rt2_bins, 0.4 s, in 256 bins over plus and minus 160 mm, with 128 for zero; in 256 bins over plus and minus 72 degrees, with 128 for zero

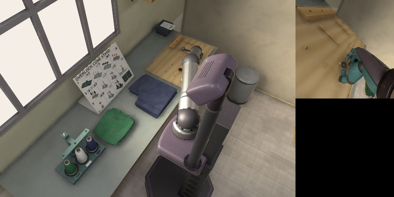R 321 -716 14, 0 0 -100, 18 -98 0, 20, tips 16 22 106, 17 71 107, 6 44 74, -10 40 66, -21 39 59. Base. Camera -122 676 1363, 32 -51 -79, -84 -54 1

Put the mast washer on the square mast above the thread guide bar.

0 128 127 127 128 128 128 203 128 128 128 128 128 128 128 128 128 128 128 128 128 128 128 128 128 128
